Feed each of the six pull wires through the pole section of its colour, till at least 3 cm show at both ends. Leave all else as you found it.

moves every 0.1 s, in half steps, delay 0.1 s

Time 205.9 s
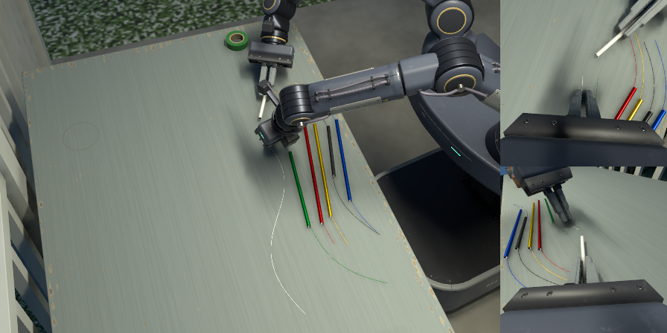C554 R505795522484554417402500519008e565705590 L509794486479592533584499554008e596717468

L500500502470498481500
L500500504470500481500
L500498502470500481500
L502502504476500485500
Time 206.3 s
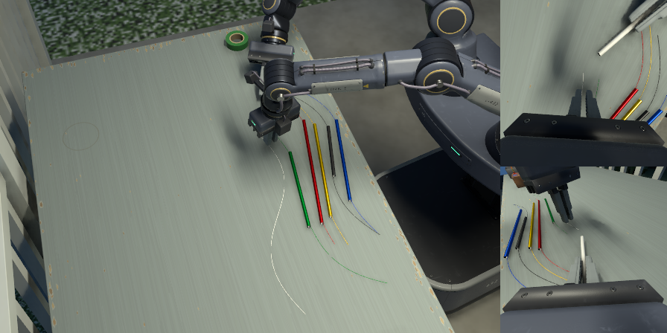C554 R505794522484554417402500519008e565705590 L508794487494599509583500555008e591727479

L504512502487498491500
L504512498
L504506500498500500500
hold
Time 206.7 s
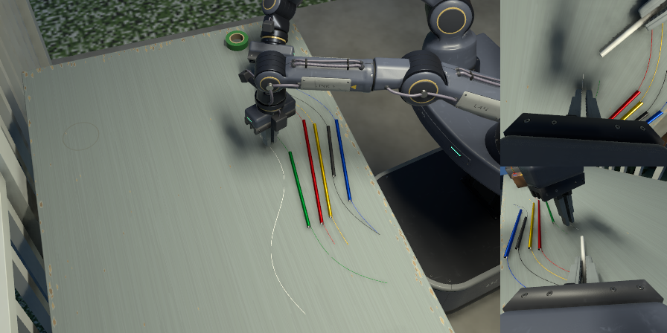C554 R505795522484554417402500519008e565705590 L508796487500600500583500556008e587738482

hold
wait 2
L504498498
R504498498 L504498496
hold
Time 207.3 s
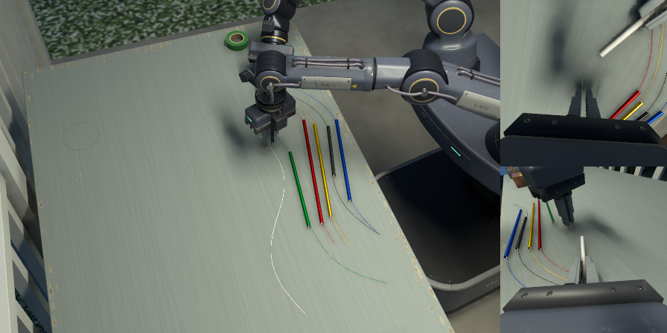C554 R505795522484554417402500519008e565705590 L508796487500600500583500556008e587738483

hold
hold
L509504489
L512508481
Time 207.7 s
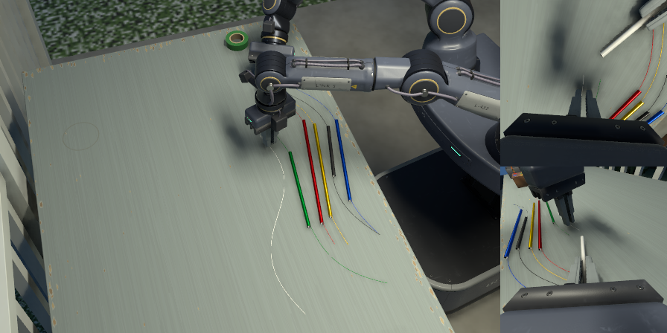C554 R506795522484554417402500519008e565705590 L508796487500600500583500556008e587738482

L510508483
L505508491
L504510496
L504510498
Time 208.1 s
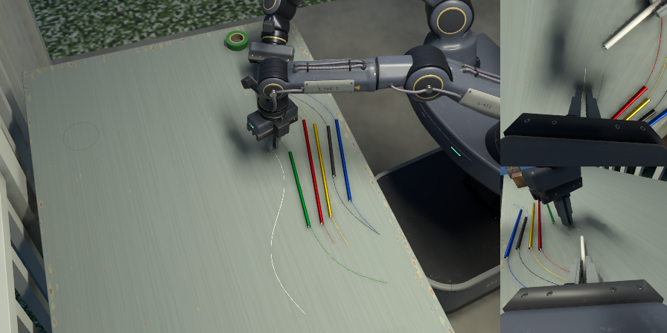C554 R506795522484554417402500519008e565705590 L509798484500600500583500556008e588734482

hold
hold
L504504500500500500497
hold
hold
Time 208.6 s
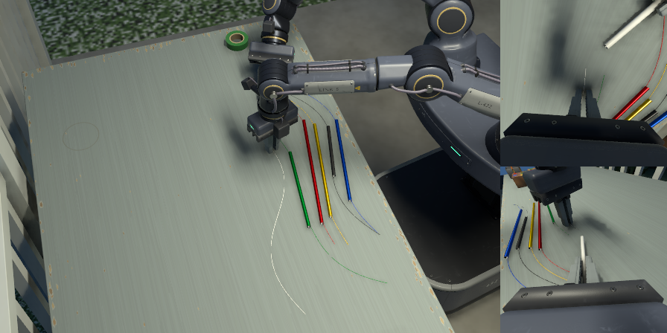C554 R506795522484554417402500519008e565705590 L509799484500600500583500556008e588734482

hold
hold
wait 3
L502502498
L502496498
